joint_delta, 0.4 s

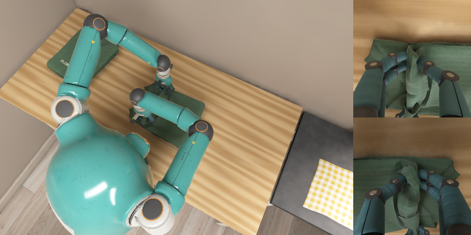R joints 101 6 -81 94 81 -84 1, 288 158 848, 0 0 -100, -31 95 0, 16, tips 0 -17 145, 12 16 147, -12 16 146. L joints 117 61 -121 105 -78 52 -14, 470 218 847, 1 0 -100, 31 -95 0, 16, tips 0 17 146, 12 -16 146, -12 -16 147. Torso joints 454. Base. Camera 91 -283 1958, 26 28 -92, 74 -67 0

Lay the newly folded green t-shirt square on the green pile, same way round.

R500502501501501499499510t500495500i500505500m500503501 L501500501500501501499510t500505500i500496500m500496500 B500500500
